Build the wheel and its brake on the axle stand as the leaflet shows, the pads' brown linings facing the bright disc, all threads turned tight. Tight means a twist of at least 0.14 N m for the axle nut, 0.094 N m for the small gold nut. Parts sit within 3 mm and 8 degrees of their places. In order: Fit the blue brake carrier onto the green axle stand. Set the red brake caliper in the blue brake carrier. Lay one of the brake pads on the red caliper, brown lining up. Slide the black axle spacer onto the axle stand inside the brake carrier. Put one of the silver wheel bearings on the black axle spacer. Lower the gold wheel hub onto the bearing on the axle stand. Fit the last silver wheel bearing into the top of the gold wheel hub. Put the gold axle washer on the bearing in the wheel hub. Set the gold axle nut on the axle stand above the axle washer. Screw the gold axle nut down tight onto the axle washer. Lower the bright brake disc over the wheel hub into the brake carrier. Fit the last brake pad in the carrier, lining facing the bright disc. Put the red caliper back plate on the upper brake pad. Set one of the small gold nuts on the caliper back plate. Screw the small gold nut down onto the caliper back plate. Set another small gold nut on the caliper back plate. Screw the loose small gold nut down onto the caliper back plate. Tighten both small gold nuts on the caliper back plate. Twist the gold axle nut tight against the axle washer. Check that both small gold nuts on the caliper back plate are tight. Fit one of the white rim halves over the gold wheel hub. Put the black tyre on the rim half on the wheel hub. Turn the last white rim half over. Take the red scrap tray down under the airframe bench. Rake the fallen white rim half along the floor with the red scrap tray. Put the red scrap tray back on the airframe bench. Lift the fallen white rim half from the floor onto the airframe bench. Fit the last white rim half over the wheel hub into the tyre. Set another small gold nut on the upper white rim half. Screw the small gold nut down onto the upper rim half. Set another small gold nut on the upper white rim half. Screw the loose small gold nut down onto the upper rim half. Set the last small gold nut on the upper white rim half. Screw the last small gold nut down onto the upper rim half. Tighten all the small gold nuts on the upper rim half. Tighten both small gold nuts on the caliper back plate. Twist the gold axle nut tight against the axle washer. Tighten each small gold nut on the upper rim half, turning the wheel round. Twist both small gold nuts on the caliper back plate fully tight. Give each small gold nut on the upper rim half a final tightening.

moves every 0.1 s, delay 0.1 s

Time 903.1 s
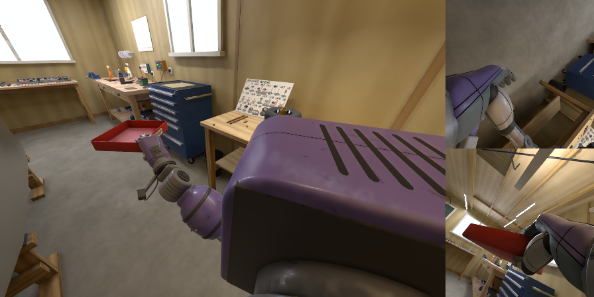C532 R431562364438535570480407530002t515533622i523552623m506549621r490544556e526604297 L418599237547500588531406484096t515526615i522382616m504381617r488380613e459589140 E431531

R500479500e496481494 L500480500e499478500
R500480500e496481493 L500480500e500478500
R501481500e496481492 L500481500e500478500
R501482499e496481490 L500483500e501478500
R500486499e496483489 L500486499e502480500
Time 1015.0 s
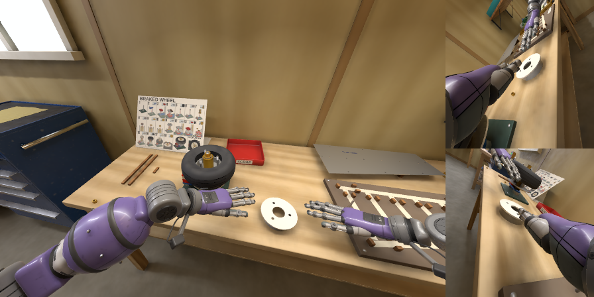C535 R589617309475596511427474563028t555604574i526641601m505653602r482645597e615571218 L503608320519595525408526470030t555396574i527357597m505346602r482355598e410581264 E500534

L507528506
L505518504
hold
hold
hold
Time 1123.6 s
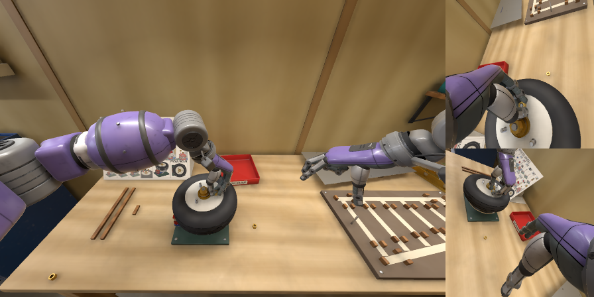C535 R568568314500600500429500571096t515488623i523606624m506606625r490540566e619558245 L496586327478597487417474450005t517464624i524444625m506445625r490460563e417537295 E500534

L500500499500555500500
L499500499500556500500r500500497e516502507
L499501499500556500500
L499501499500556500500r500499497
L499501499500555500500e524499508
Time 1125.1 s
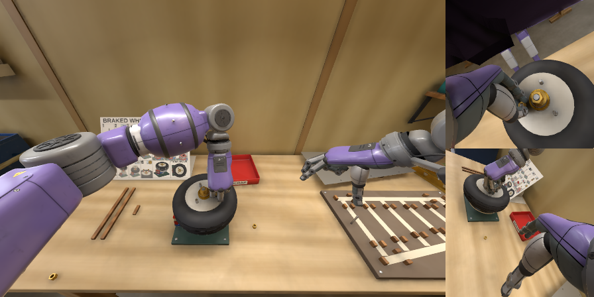C535 R568568314500600500429500571096t515488623i523606624m506606625r490540566e619558245 L496586327497597525488474596005t517464624i524443626m505445625r490457556e437538301 E500534

L501500501500487500500t500501500m500499500
L501499501500471500500t500502500i499498500m500498500
L501499501500454500500t500503500i499498500m500498500e481501495
L502498502500446500500i499497500m500497500
L501498502500443500500t500501500
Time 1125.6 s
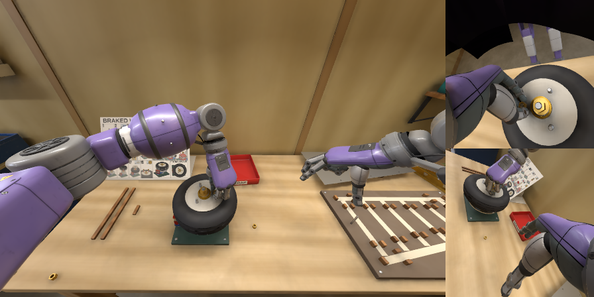C535 R568568314500600500429500571096t515488623i523606624m506606625r490540566e619558245 L496586327485597521443474578012t517467624i523439626m505442625r490457556e433539300 E500534

L501499501500444500500t500499500e475499492
L500499501500444500500
L500499502500442500500t499500500i500499500m500497500r500501503
L500499502500443499500r500502505
L500501501500442499500e486493494
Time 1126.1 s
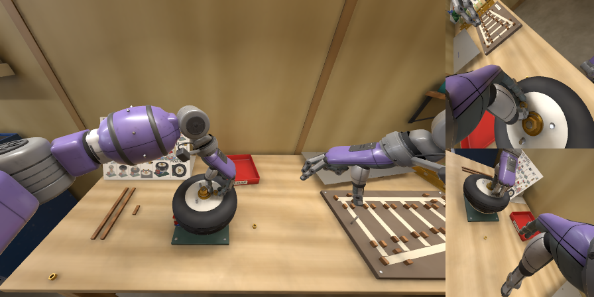C535 R568568314500600500429500571096t515488623i523606624m506606625r490540566e620558245 L496585327474596498404474492014t516467624i523438626m505439625r490458557e421538296 E500534

L499501501500444499500t499501501i501500500m501499500r500501504
L499502501500443500500t499502501r500501504
L499502501499444500500r500501504
L499502501499443500500r500500503e510497505
L499502501500446500500
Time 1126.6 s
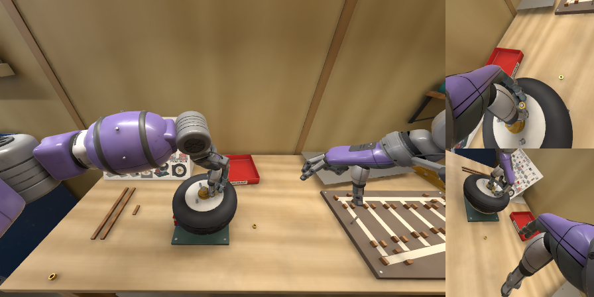C535 R568568314500600500429500571096t515488623i523606624m506606625r490540566e620558245 L496586327488597477456474414017t515469625i524438626m506437626r490460564e418535295 E500534

L499502501501466500500i500499500
hold
L500501500500498500500i500498500
L500501499
Li500497500
Lt500496500i500501500m500503500r500500501
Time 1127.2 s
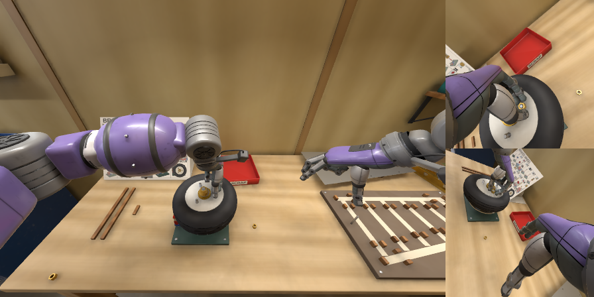C535 R568568314500600500429500571096t515488623i523606624m506606625r490540566e619558245 L496586327499597475494475403016t515469625i524438625m506437625r490460565e422535297 E500534

L500501500499501500500t500494500i500503501m500505500
L500501500499503500500t500494500m500505500
L500501500500504500500t500499500i500504500m500506500
L500501500500505500500i500506499m500501499
L500501500500508500500i500506500m500500499
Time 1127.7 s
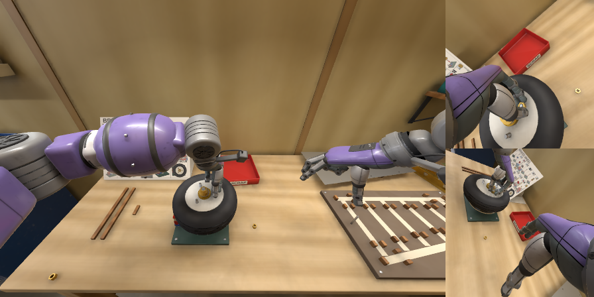C535 R568568314500600500429500571096t515488623i523606624m506606625r490540566e619558245 L496586327498597475490474404009t515466625i524442626m506442626r490460566e421535297 E500534

L501501500500514500500t500494499i500501500m500503499
L501501499500530500500t500488497i499501499m500506499r500500498
L501501499499546500500t501483494i499504497m499508497r500500497e489499495
L501501499500554500500t501482494i499506497r500500497
L501501499500557500500t500484494i499507497m499508496r500500497
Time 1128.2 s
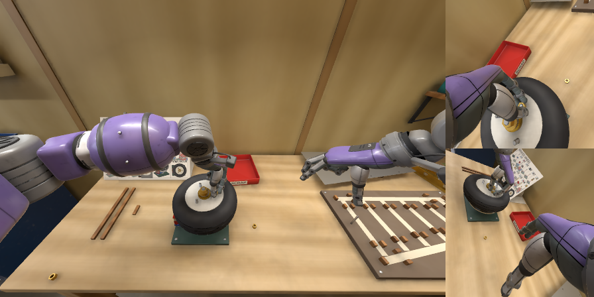C535 R568568314500600500429500571096t515488623i523606624m506606625r490540566e619558245 L496586327487597477452474416007t516465625i524443625m506443626r490460564e418535295 E500534

L501501499500557499500r500500497
L501500499500557499500i498506498r500500497
L501500499500557499500e512503505
L501500499500556500500t499486495r500499497
L501500499500555500500
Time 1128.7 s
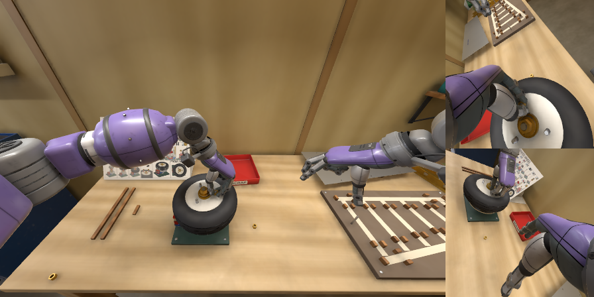C535 R568568314500600500429500571096t515488623i523606624m506606625r490540566e620558245 L496586327474597499403474496003t518462624i524444625m505445625r490460560e420538296 E500534

L500500499500556500500
L500500500500557500500t493489496r500499498e525499509
L499502499500556500500i498510496m501504498
L499502499501555500500
L498501500500552500500e522496506
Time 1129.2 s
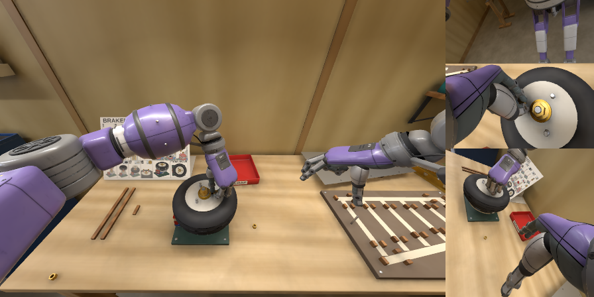C535 R568568314500600500429500571096t515488623i523606624m506606625r490540566e619558245 L496586327486597521445475579002t521461624i524442625m505447624r490458556e432538300 E500534

L498501500500535501500
Lt492488495i498509497m500503498r500499499
hold
hold
Lt498493498i499504498m500502499
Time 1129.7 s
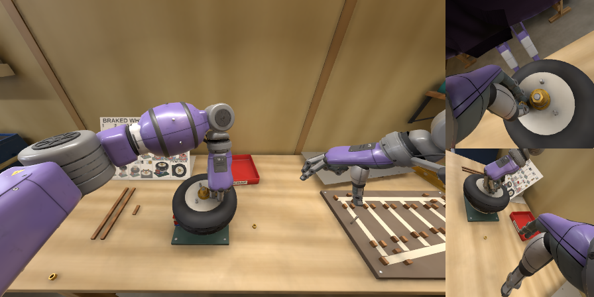C535 R568568314500600500429500571096t515488623i523606624m506606625r490540566e619558245 L497586327498597525489474596003t519462624i524442625m506446624r490457555e437537302 E500534

L500501501500497501500t502500500i500500499m500501500r500501501
L500501501500493501500t502501500i500499500m500499500
L500501501500487500500t501501500i500499500
L500499501501470500500t501502500i500498500m500498500
L501498501500454500500t500502500i500497500m500497500e480501495
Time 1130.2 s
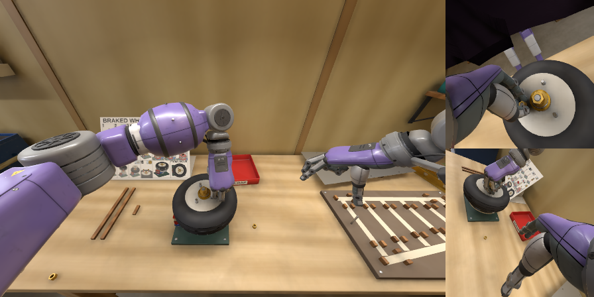C535 R568568314500600500429500571096t515488623i523606624m506606625r490540566e619558245 L497586327495597525480475595006t520464624i525441625m506445624r490458556e437537301 E500534

L501498501500445500500t500503500i499496500m500496500
L501498502500443500500i499497500
L501498502500443500500i500499500m500499500e475498491
L501499501500443499500t498501500i500501500m500498500r500501503
L500499501500444499500t497501500m500497500r500501505
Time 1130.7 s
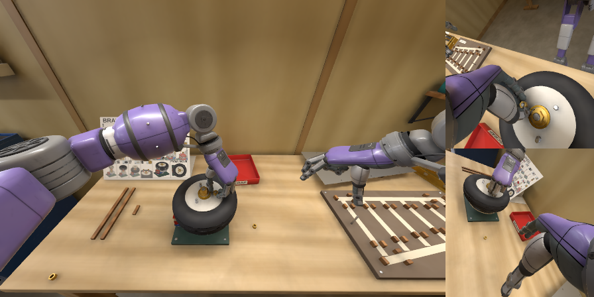C535 R568568314500600500429500571096t515488623i523606624m506606625r490540566e620558245 L496585327476596511412473540014t520467624i524436625m506440624r490458556e425538298 E500534

L500501501500443499500t497501500r500502506e482494492
L500500502500443500500t497501500m501498501r500501506
L500501502499443500500
L499502501499443499500r500500503
L499502501500443499500e503495502
